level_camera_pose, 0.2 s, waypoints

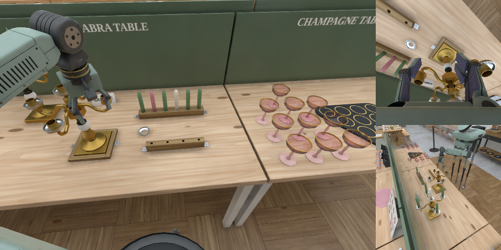R -301 353 427, -13 98 15, -77 0 -64, 76. Base. Camera 1353, 0 70 71, 100 0 0
R425588357487598515423500436076 B500500500

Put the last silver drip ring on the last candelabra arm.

R434599365487598514427500432076
